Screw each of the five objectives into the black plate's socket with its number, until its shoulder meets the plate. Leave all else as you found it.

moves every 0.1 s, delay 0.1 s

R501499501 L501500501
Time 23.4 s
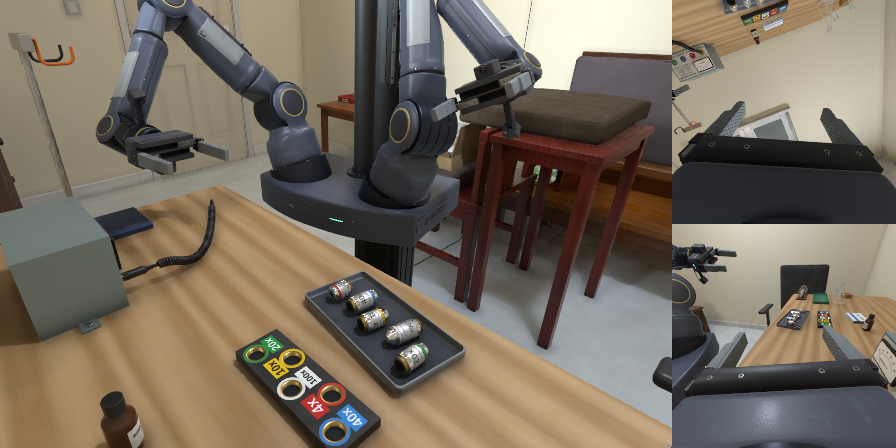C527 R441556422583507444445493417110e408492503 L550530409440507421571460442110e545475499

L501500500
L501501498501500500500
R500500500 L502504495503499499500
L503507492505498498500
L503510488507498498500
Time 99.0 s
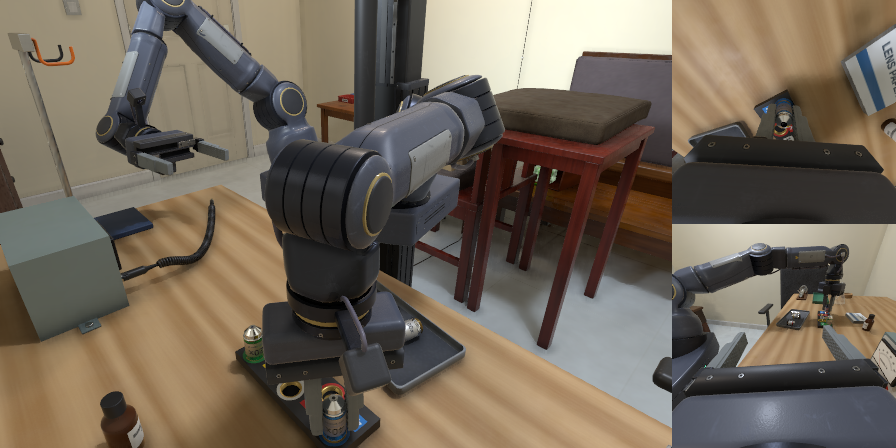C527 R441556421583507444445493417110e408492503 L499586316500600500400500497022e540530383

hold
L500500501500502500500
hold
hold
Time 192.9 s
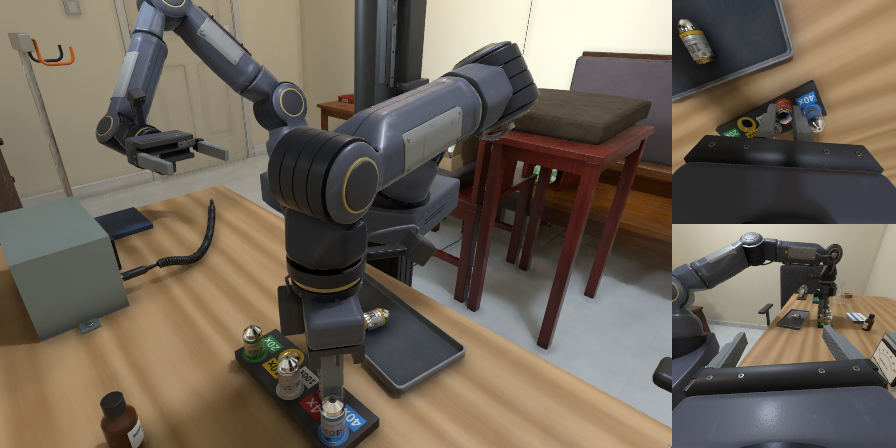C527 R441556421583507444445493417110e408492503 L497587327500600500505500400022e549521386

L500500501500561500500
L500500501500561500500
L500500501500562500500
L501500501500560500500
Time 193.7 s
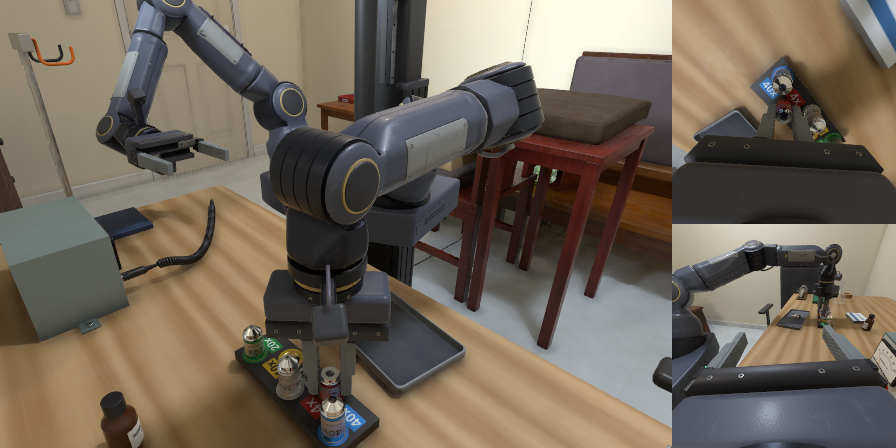C527 R441556421583507444445493417110e408492503 L498587327500600500401500517022e552526384

hold
L501499501500502500500
hold
hold
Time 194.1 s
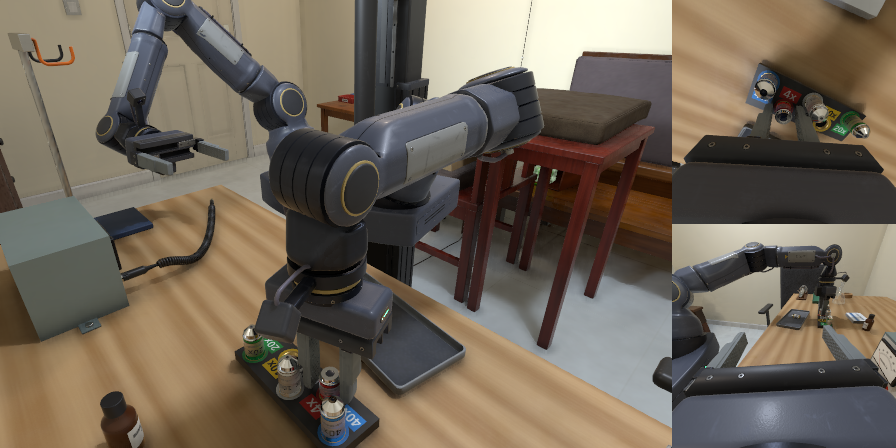C527 R441556421583507444444493417110e408492503 L497587327500600500412500547031e552527384

L500499501
hold
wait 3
L500499501499475500500
L500499501500450500500
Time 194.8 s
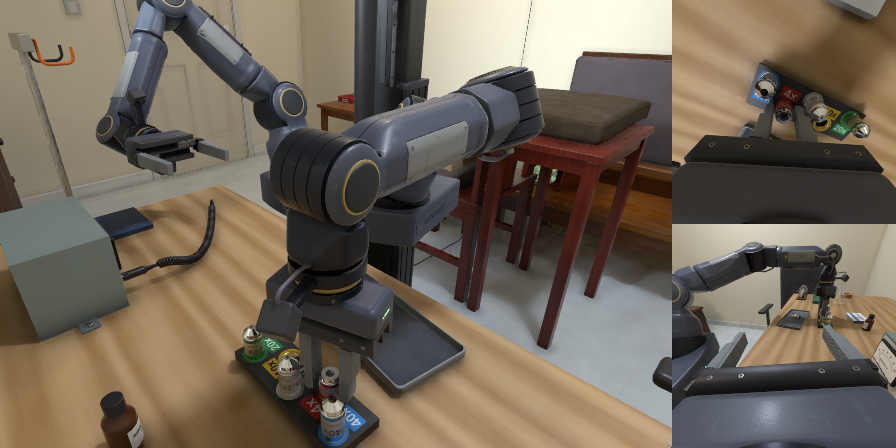C527 R441556421583507444445493417110e408492503 L498587327500600500410500544029e552527384

L500499501500440500500
L500499501500439500500
L500499501500439500500
L500498501500438500500e495491503
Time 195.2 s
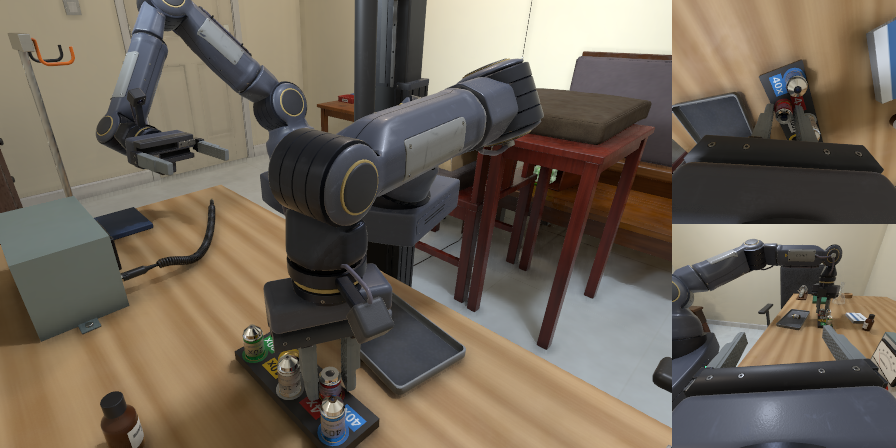C527 R441556421583507444445493417110e408492503 L497587327500600500409500459029e551525384

L500498501500440500500
L500499501499438500500
L501500500499437500500
L500498501500439501500
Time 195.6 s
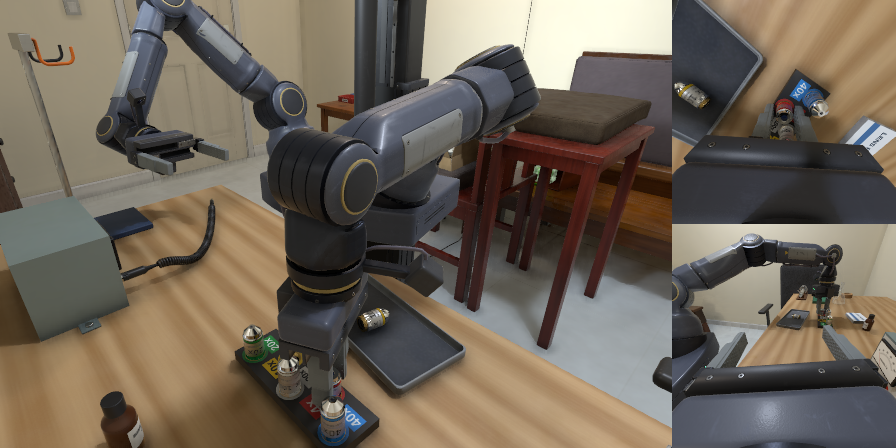C527 R441556421583507444445493417110e408492503 L497587327501600500475500403029e550522385

L500498501500439501500
L501499501500439500500
L501499501500439500500
L500499501500439500500
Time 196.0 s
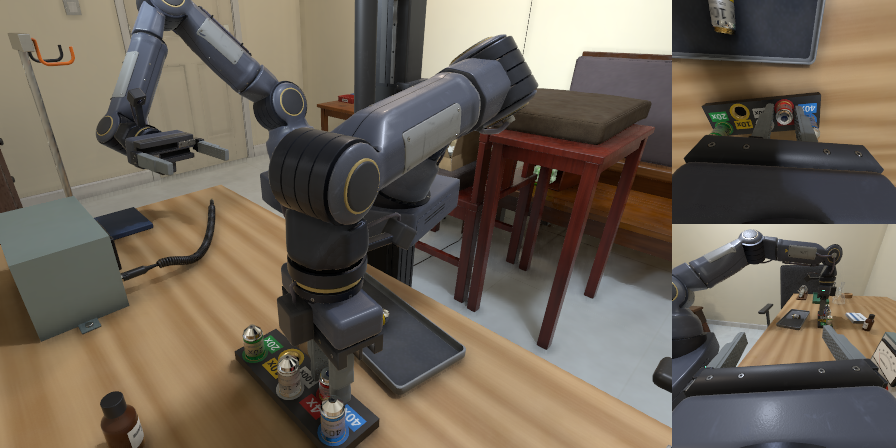C527 R441556421583507444445493417110e408492503 L498587327500600500560500420029e548519386

L500499501500440500500
L500499501500439500500
L500499501500439500500
L500499501500439500500
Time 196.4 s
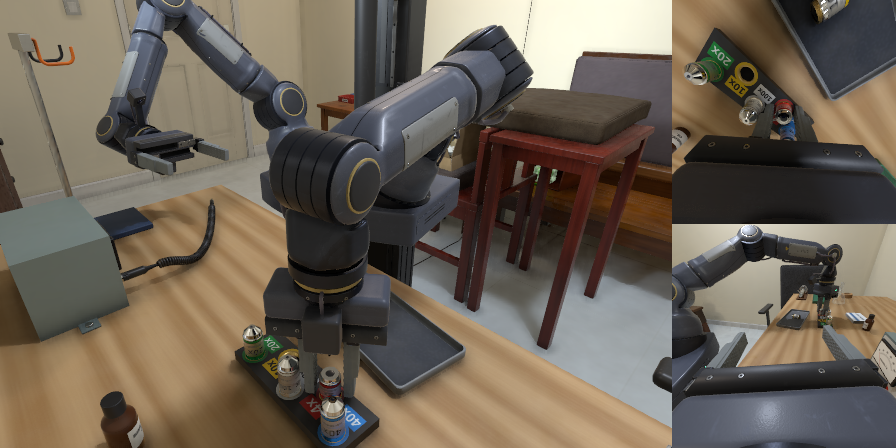C527 R441556421583507444445493417110e408492503 L498587327500600500600500496029e547517387

L500499501500438500500
L501499501500438500500
L500499501500439500500
L500499501500440500500
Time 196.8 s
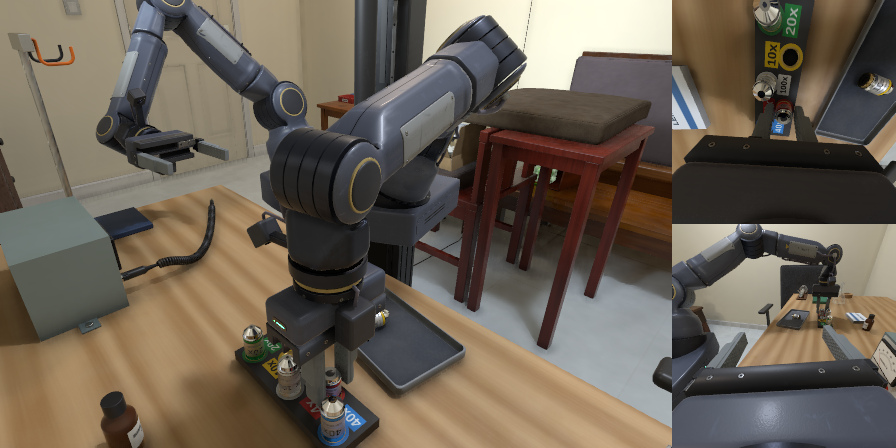C527 R441556421583507444445493417110e408492503 L498587327500600500565500576029e545514388

L500499501500439500500
L500499501500439500500
L500498501500439500500
L501498501500443500490
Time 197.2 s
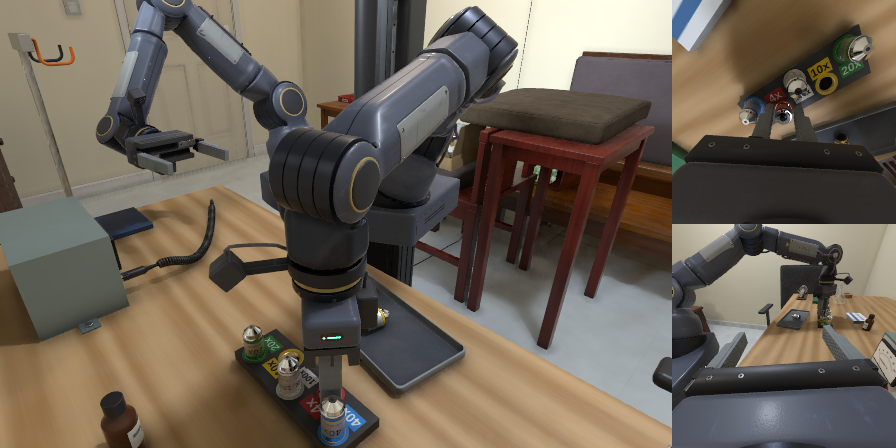C527 R441556421583507444445493417110e408492503 L497587327500600500482500598029e542512390

L500499501500463500500
hold
hold
L501499501
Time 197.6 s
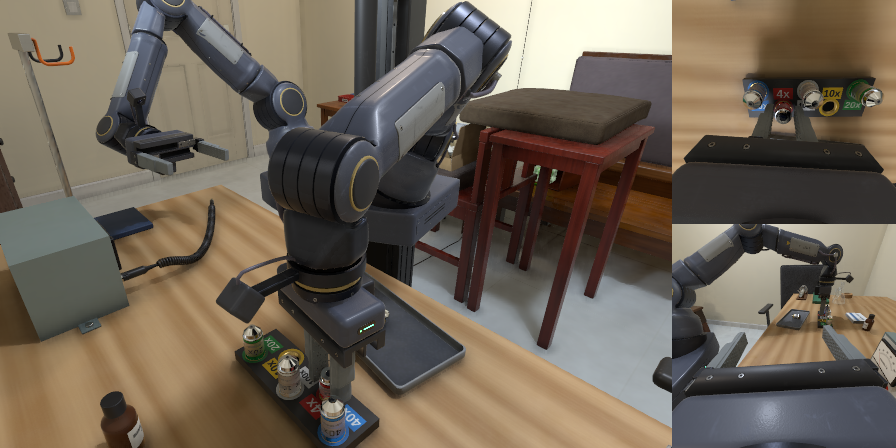C527 R441556421583507444445493417110e408492503 L497587327500600500441500581024e540511391

hold
L500499501500504500500
L500499501500525500496
L500499501500548500500
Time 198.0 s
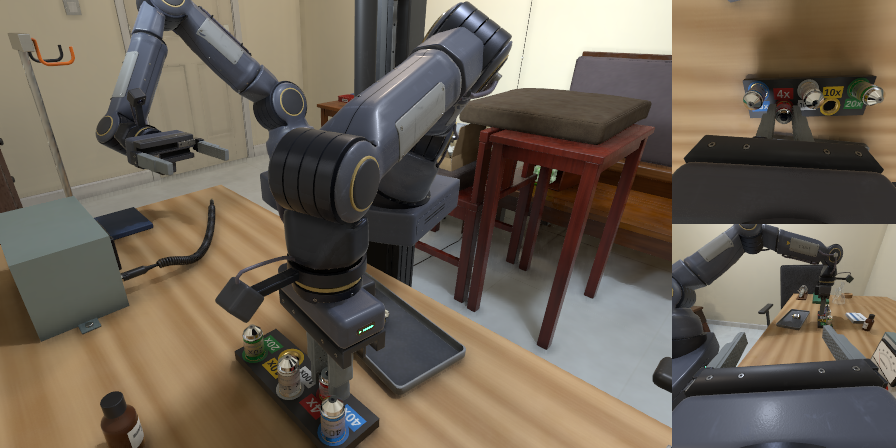C527 R441556421583507444445493417110e408492503 L497587327500600500447500585022e540511391

L500499501500558500500
L500499501500561500500
L500499501500561500500
L500499501500560500500e503505498
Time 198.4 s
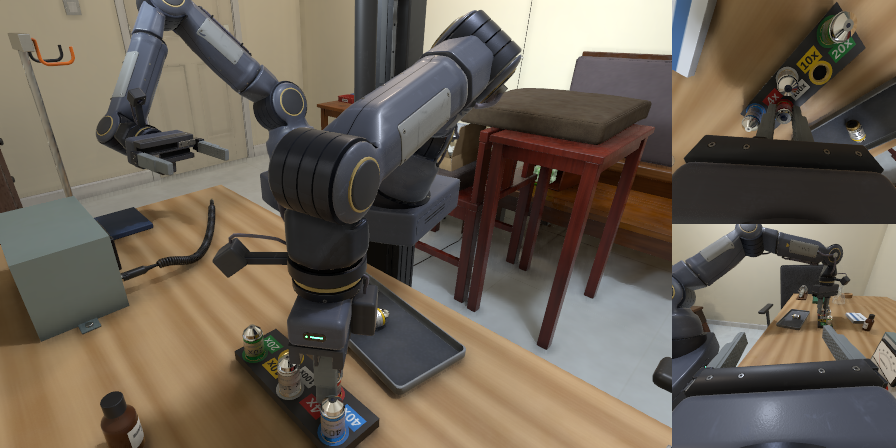C527 R441556421583507444445493417110e408492503 L497587327500600500529500596022e543513389

L500499501500560500500
L500499501500561500500
L500499501500562500500
L500499501500562500500
